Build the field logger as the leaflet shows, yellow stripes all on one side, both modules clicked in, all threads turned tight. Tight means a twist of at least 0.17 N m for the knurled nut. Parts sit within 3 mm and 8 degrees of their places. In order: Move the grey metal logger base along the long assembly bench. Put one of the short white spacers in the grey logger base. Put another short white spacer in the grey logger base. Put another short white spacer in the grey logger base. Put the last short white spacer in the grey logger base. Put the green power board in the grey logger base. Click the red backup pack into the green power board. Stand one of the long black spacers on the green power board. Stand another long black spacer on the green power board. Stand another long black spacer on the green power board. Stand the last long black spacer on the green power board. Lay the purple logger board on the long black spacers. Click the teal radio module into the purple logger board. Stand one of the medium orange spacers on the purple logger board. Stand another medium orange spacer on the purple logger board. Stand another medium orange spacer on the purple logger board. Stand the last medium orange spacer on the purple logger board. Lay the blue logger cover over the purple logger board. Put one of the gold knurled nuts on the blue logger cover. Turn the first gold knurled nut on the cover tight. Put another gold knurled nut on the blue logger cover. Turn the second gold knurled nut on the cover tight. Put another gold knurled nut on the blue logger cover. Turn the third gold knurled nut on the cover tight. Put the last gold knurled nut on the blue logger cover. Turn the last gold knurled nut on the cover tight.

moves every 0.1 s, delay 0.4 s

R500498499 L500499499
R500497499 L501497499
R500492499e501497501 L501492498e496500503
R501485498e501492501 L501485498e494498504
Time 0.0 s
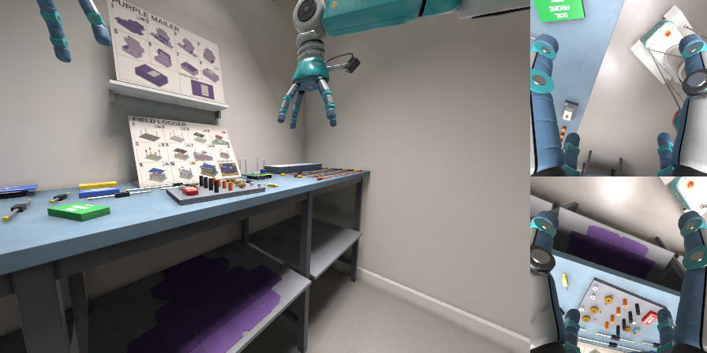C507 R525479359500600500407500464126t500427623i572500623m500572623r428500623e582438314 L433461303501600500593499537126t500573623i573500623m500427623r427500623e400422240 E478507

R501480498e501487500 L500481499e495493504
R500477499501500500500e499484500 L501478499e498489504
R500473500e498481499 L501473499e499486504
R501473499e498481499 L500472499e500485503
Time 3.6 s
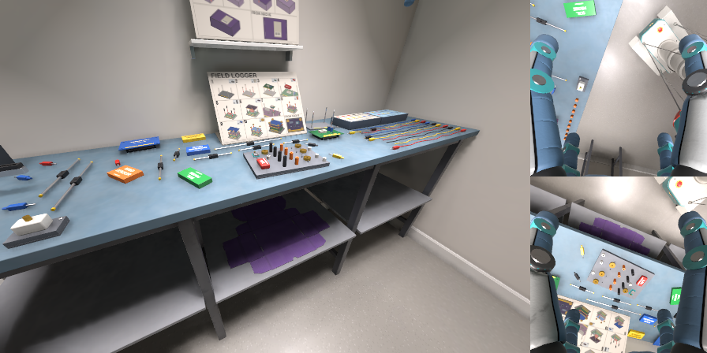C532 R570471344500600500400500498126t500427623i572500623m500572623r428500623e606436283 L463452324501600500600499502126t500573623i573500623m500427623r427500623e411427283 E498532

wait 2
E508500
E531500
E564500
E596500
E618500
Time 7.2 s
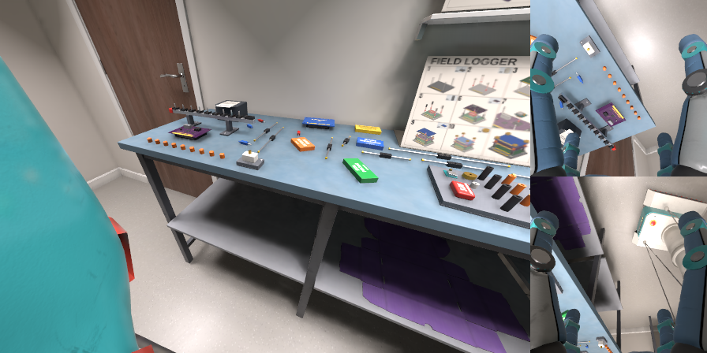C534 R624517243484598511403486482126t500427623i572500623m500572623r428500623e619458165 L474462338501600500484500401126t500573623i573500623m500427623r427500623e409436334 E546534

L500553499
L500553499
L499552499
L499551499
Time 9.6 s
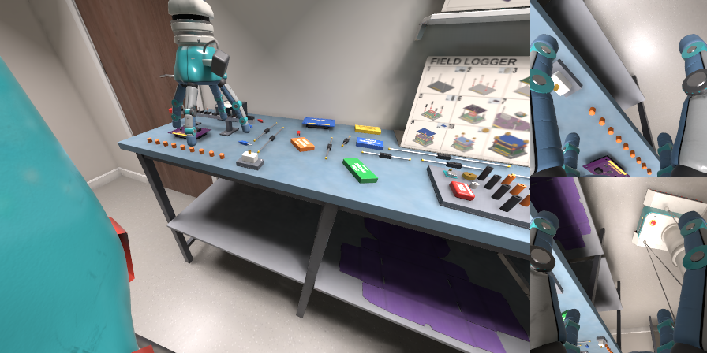C534 R624517243484598511403486482126t500427623i572500623m500572623r428500623e619458165 L473526338500600500483501401126t500573623i573500623m500427623r427500623e405449337 E546534

Li510500493r490500493
hold
hold
hold
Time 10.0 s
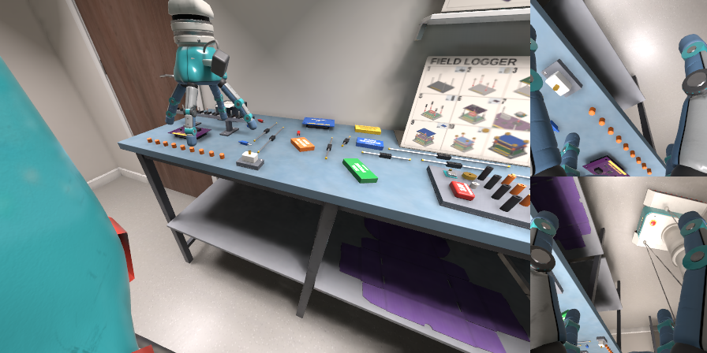C534 R624517243484598511403486482126t500427623i572500623m500572623r428500623e619458165 L473526338500600500483500401126t500573623i589500614m500427623r411500614e405449337 E546534

B501500497
B503500491
B506500483
B508499476
R500499498 L500498499 B510499470
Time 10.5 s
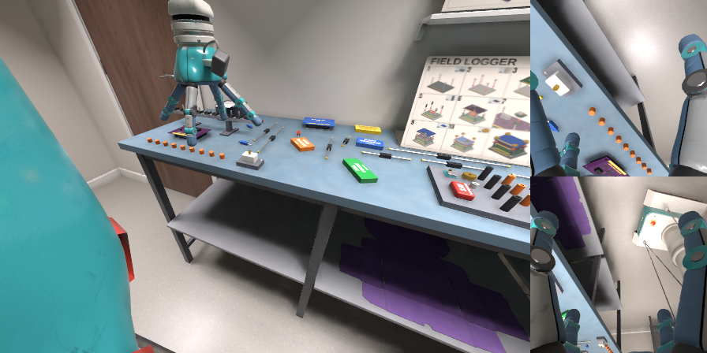C534 R624517243484598511403486482126t500427623i572500623m500572623r428500623e619458165 L473526338500600500483500401126t500573623i596500608m500427623r404500608e405449337 E546534

B512497465
L501499500 B514496461
B516496458
L501499500 B518494456
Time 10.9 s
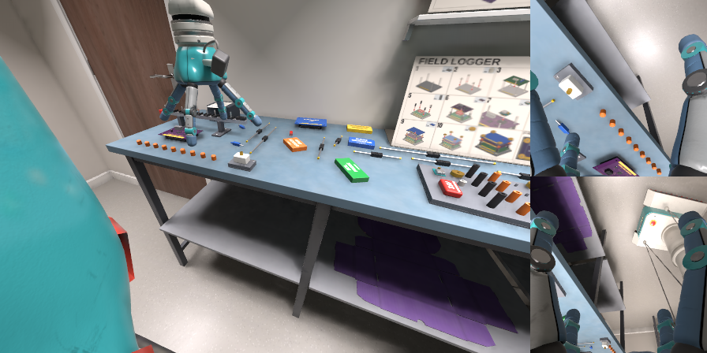C534 R624517243484598511403486482126t500427623i572500623m500572623r428500623e619458166 L473526338500600500483500401126t500573623i596500608m500427623r404500608e405449337 E546534

B520493453
B522491453
B523490454
B525488452
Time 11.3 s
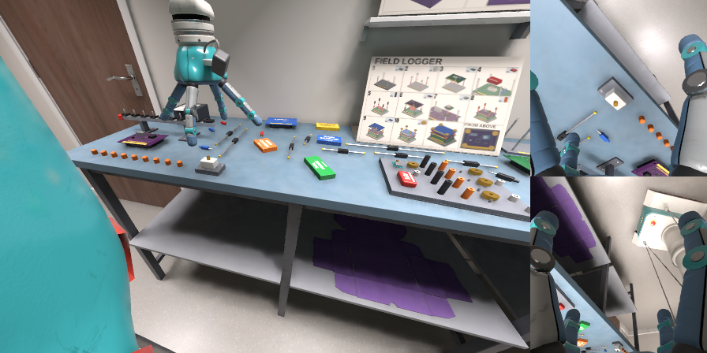C534 R624517243484598511403487482126t500427623i572500623m500572623r428500623e619458165 L473526338500600500483501401126t500573623i596500608m500427623r404500608e405449337 E546534

B527486449
R501499499 B528485444
B529484441
L500499500 B530482440
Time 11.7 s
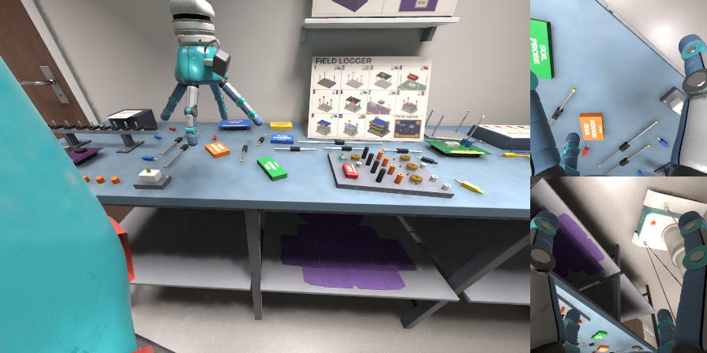C534 R624517243484598511403487482126t500427623i572500623m500572623r428500623e619458165 L473526338500600500483500401126t500573623i596500608m500427623r404500608e405449337 E546534

B530479440
B529478438
B529475437
L500499499 B529473438
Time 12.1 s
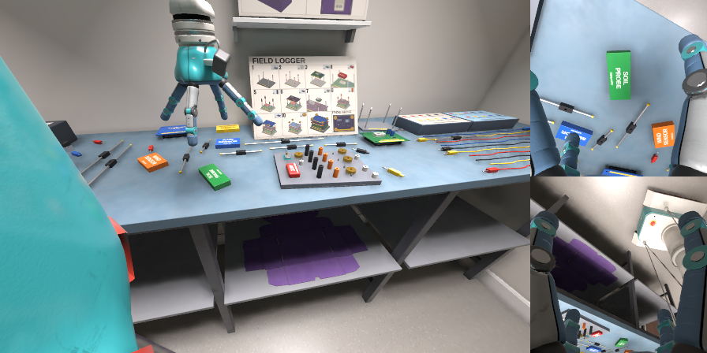C534 R624517243484598511403487482126t500427623i572500623m500572623r428500623e619458165 L473526338500600500483500401126t500573623i596500608m500427623r404500608e405449337 E546534

B529471439
B528469439
B527467442
B526465445
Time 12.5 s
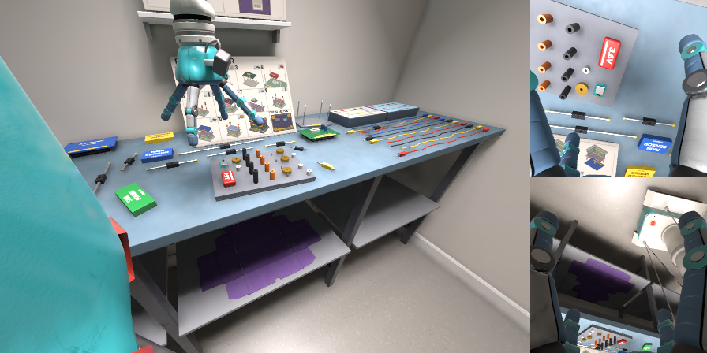C534 R624517243484598511403487482126t500427623i572500623m500572623r428500623e619458165 L474526338500600500483500401126t500573623i596500608m500427623r404500608e405449337 E546534

B525463447
B523461449
B522459454
B521456459
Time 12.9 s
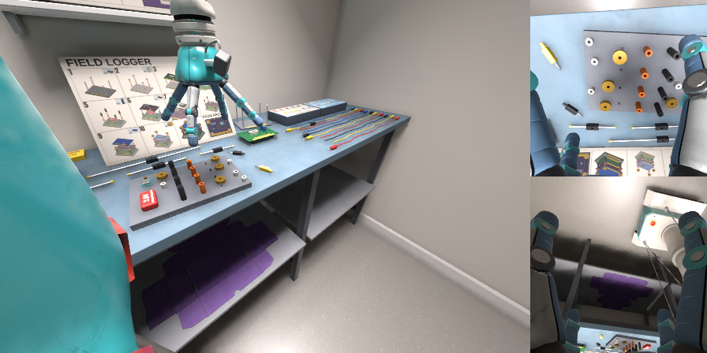C534 R624517243484598511403486482126t500427623i572500623m500572623r428500623e619458165 L474526338500600500483500401126t500573623i596500608m500427623r404500608e405449337 E546534

B520455463
B520453467
B520451473
B520450479
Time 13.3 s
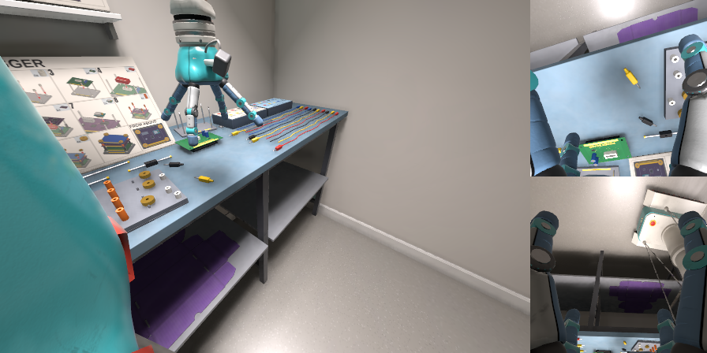C534 R624517243484598511403486482126t500427623i572500623m500572623r428500623e619458165 L474526338500600500483500401126t500573623i596500608m500427623r404500608e405449337 E546534

R500499500 L499499499 B519449483
B517448488
R500499500 B515447495
B513446502
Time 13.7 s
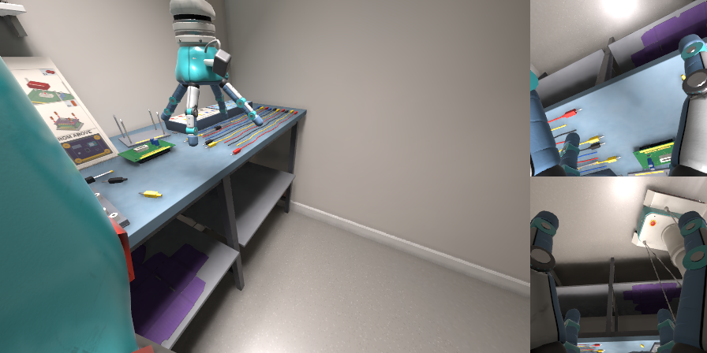C534 R624517243484598511403486482126t500427623i572500623m500572623r428500623e619458165 L474526338500600500483500401126t500573623i596500608m500427623r404500608e405449337 E546534

B510445508
B507445515
B507444521
R498498500 B510445520
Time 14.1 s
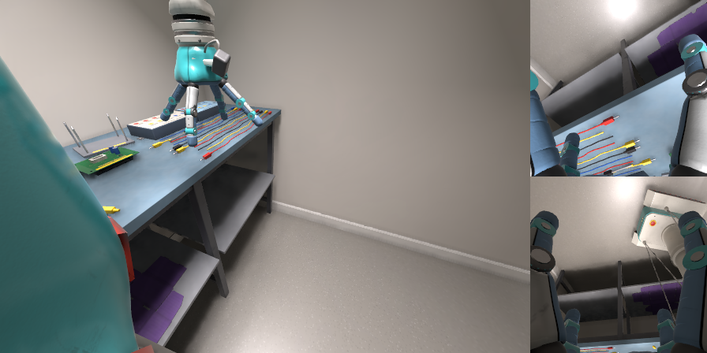C534 R624517243484598511403486482126t500427623i572500623m500572623r428500623e619458165 L473526338500600500483500401126t500573623i596500608m500427623r404500608e405449337 E546534

L500499500 B517445530
B525446545
B532447559
R499499502 L499499500 B537449569
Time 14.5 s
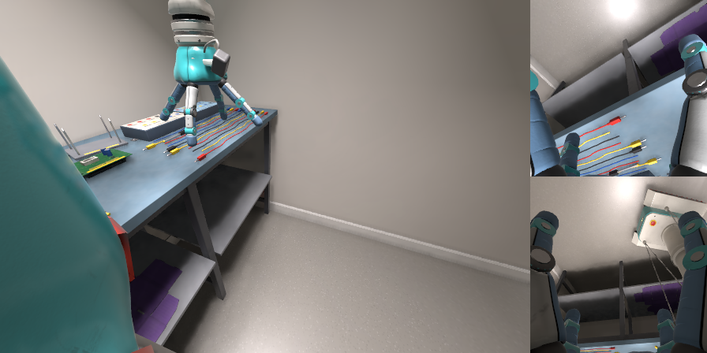C534 R624517243484598511403486482126t500427623i572500623m500572623r428500623e619458165 L473526338500600500483501401126t500573623i596500608m500427623r404500608e405449337 E546534

L499499500 B543452577
B549455584
R501499502 B555457591
R500499502500499500500 L500500501499499500500 B560460597
